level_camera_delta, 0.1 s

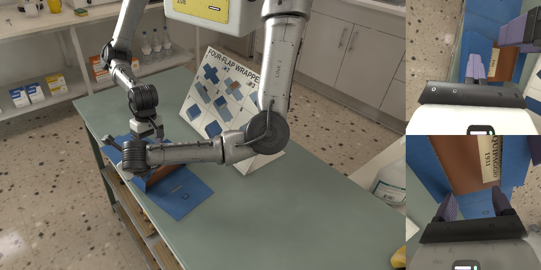R -187 656 742, -1 99 -14, -73 -11 -67, 70. L -214 653 632, -25 80 55, 72 -23 66, 0. Base. Camera 719, 0 64 77, 100 1 0

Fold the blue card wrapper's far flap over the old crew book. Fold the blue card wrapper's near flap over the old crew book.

R490501500500500500524 L501505503500500500500 B500500500
